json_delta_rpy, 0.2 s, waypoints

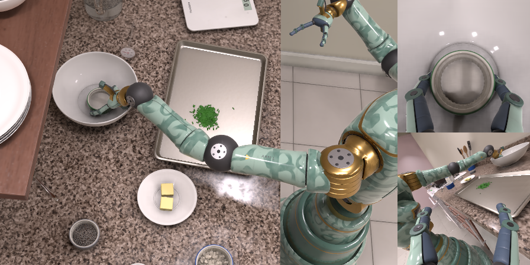R 382 -101 128, -18 98 -9, 91 13 -39, 83, tips 0 -50 96, 0 49 97. L 613 427 22, 63 28 -72, 41 -91 0, 71, tips 0 41 96, 0 -41 97. Camera -59 804 1337, 30 -35 -89, -64 -76 9

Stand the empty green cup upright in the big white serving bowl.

{"right": {"position": {"x": 0.0, "y": 0.2, "z": 0.0}}, "left": {"position": {"x": 0.0, "y": -0.1, "z": 0.2}, "grip": 0.96, "thumb": {"thumb_x": 0.0, "thumb_y": 4.0, "thumb_z": 0.0}, "index": {"index_x": 0.0, "index_y": -3.0, "index_z": 0.0}}}
